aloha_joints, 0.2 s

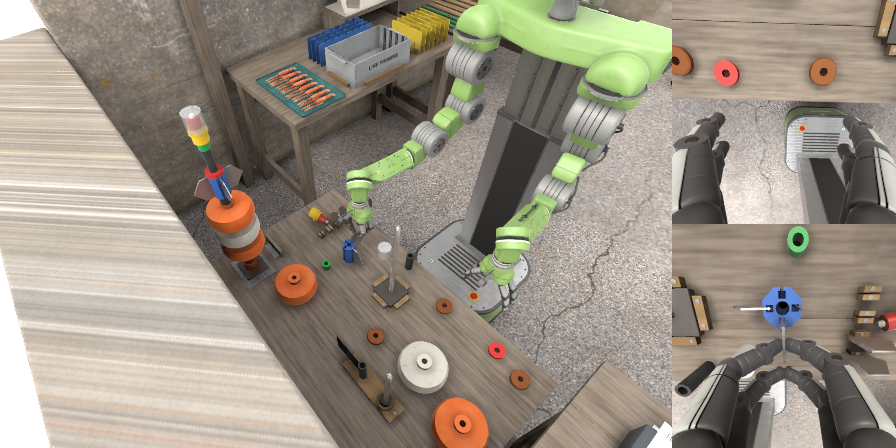R joints 2 -9 65 38 142 116 -132, 523 -215 121, 0 0 -100, 2 -100 0, 0, tips 18 -6 146, 18 7 147, -18 5 146, -18 -6 146. L joints 8 -35 61 83 54 -141 136, 389 243 158, 0 0 -100, 0 -100 0, 126, tips 18 74 147, 18 -74 147, -18 -74 147, -18 74 147. Torso joints 630. Base. Camera 1093 457 1235, -36 -52 -77, -78 62 -6
[0.146, -0.608, 1.071, 1.444, 0.950, -2.455, 2.374, 1.00, 0.018, 0.074, 0.147, 0.018, -0.074, 0.147, -0.018, -0.074, 0.147, -0.018, 0.074, 0.147, 0.040, -0.150, 1.134, 0.662, 2.470, 2.018, -2.299, 0.00, 0.018, -0.006, 0.146, 0.018, 0.007, 0.147, -0.018, 0.005, 0.146, -0.018, -0.006, 0.146, 0.630, 0.000, 0.000, 0.000]

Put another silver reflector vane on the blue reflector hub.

[0.147, -0.608, 1.071, 1.444, 0.950, -2.455, 2.374, 1.00, 0.018, 0.074, 0.147, 0.018, -0.074, 0.147, -0.018, -0.074, 0.147, -0.018, 0.074, 0.147, 0.041, -0.127, 1.054, 0.663, 2.516, 1.931, -2.253, 0.00, 0.018, 0.005, 0.141, 0.018, -0.009, 0.138, -0.018, -0.009, 0.138, -0.018, 0.008, 0.139, 0.630, 0.000, 0.000, 0.000]
